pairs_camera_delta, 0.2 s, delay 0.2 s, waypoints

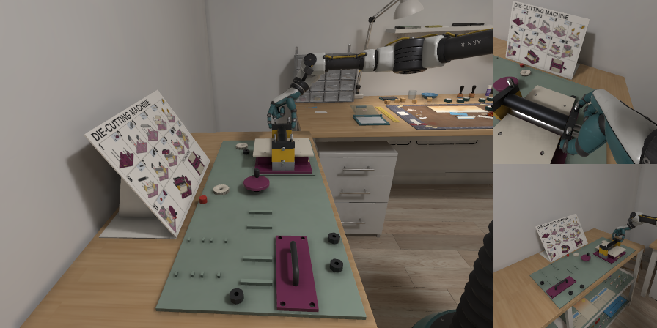R 127 -141 1059, 0 100 1, -100 0 10, 43, tips 16 7 124, 15 85 125, 7 45 63, -10 43 56, -22 42 51. Base. Camera 455, -4 -90 -44

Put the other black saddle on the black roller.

position x=+1 y=-1 z=+0 rotation rx=-0.3 ry=+0.0 rz=-0.5 grip=+8 thumb thumb_x=+0 thumb_y=-6 thumb_z=+0 index index_x=+0 index_y=+7 index_z=+0 middle middle_x=+0 middle_y=+0 middle_z=+2 ring ring_x=+0 ring_y=+0 ring_z=+1 little little_x=+0 little_y=+0 little_z=+0 | base forward=+0 left=+1 turn_left=+0.0
